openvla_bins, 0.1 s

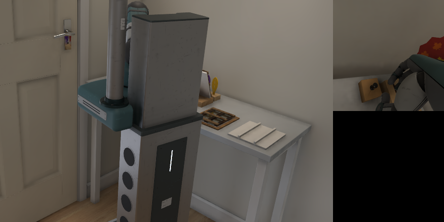R -216 -252 2163, -13 91 38, -5 -39 92, 11, tips 17 28 106, 17 66 108, 6 43 74. Base. Camera 681, 9 -92 -39

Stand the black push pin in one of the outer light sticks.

124 130 131 128 126 128 30 128 128 128 128 128 128 128 128 128 128 128 128
